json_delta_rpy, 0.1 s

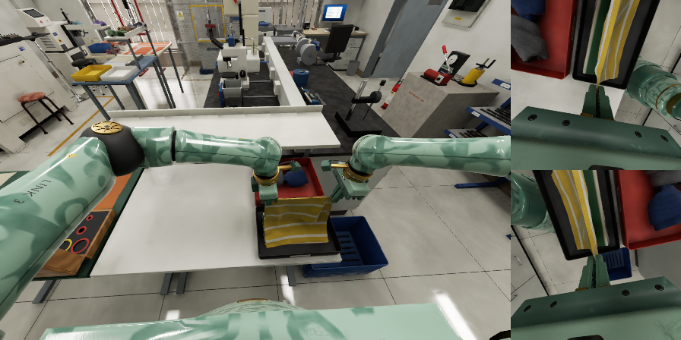R 411 -285 201, 0 11 -99, 100 0 0, 3. L 411 -63 202, 0 -10 -100, -100 0 0, 3. Base. Head -3 48. Camera 112 -4 686, 67 -3 -74, -5 -100 0

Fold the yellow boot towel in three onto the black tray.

{"right": {"position": {"x": 2.7, "y": -0.3, "z": -3.4}, "grip": 0.05}, "left": {"position": {"x": 3.1, "y": 0.1, "z": -3.6}, "grip": 0.06}}
